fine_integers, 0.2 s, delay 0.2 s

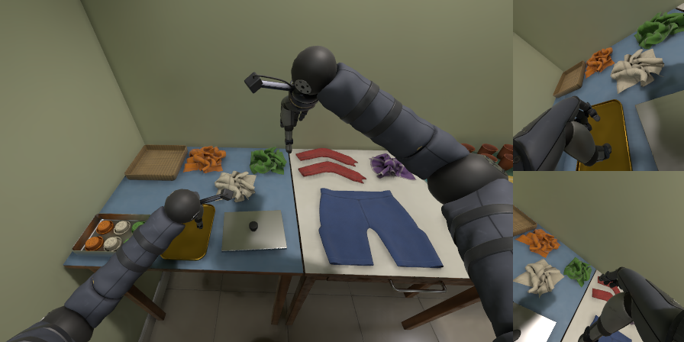R 606 -76 322, 0 0 -100, 100 0 0, 96, tips 15 -12 123, 21 106 124, 4 106 125, -13 107 122, -28 104 102. L 512 187 76, 0 0 -100, -93 -37 0, 29, tips 15 -17 124, 15 -78 125, 6 -43 74, -10 -40 66, -21 -39 59. Base. Head 0 43. Camera 133 1 634, 73 1 -68, 1 -100 0
60594,-7602,32249,22220,22209,-20,9600,1492,-1201,12307,2112,10563,12425,394,10632,12533,-1256,10667,12163,-2816,10435,10223,51154,18727,7638,-26038,17564,-21,2883,1517,-1667,12415,1533,-7758,12512,608,-4342,7391,-988,-4021,6587,-2111,-3879,5946,0,0,0,85,7537

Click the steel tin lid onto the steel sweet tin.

60589,-7606,32255,22222,22212,-13,9600,1492,-1200,12307,2112,10562,12425,393,10631,12533,-1256,10665,12164,-2816,10434,10224,51166,10482,7514,-25136,18812,-20,2862,1496,-1706,12414,1531,-7739,12510,611,-4351,7356,-996,-4029,6531,-2080,-3873,5951,0,0,0,85,7537
